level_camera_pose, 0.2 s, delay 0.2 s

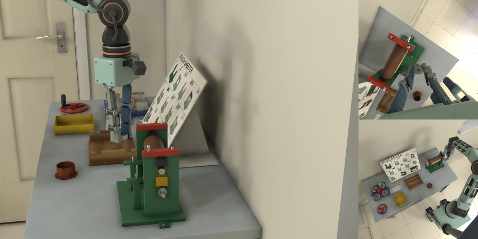R -140 435 1153, 0 100 -1, -55 0 -84, 27. Base. Camera 658, 0 33 94, 100 1 0
R465609538500600499445500416027 B500500500

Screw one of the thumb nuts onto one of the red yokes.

R481604532501600500470500405001
